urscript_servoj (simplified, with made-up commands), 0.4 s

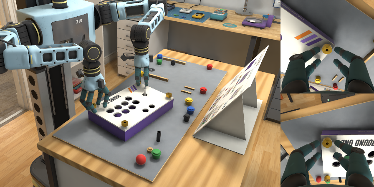R joints 102 49 -101 122 -89 83 164, 411 -146 85, 8 0 -100, 3 100 0, 35, tips 18 -26 131, 19 25 132, -19 25 131, -19 -25 131. L joints 104 43 -103 118 -87 83 -163, 417 134 84, 7 4 -100, -56 83 0, 34, tips 19 25 131, 19 -25 131, -19 -25 131, -19 25 131. Torso joints 657. Base. Camera 1082 -743 679, -52 68 -52, 78 63 3
right: servoj([1.7824, 0.8543, -1.7621, 2.1238, -1.5503, 1.4459, 2.8584])
right: rq_move(175)
right: set_thumb([0.018, -0.026, 0.131])
right: set_index([0.019, 0.025, 0.132])
right: set_middle([-0.019, 0.025, 0.131])
right: set_ring([-0.019, -0.025, 0.131])
left: servoj([1.8170, 0.7572, -1.8025, 2.0557, -1.5182, 1.4545, -2.8366])
left: rq_move(177)
left: set_thumb([0.019, 0.025, 0.131])
left: set_index([0.019, -0.025, 0.131])
left: set_middle([-0.019, -0.025, 0.131])
left: set_ring([-0.019, 0.025, 0.131])
set_torso([0.657])
set_base([0.000, 0.000, 0.0000])

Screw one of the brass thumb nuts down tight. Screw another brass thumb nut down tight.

right: servoj([1.7809, 0.8573, -1.7577, 2.1253, -1.5122, 1.4008, 2.1032])
right: rq_move(177)
right: set_thumb([0.018, -0.025, 0.131])
left: servoj([1.8255, 0.7553, -1.8115, 2.0569, -1.4786, 1.4938, -2.0897])
set_base([0.000, 0.000, 0.0001])
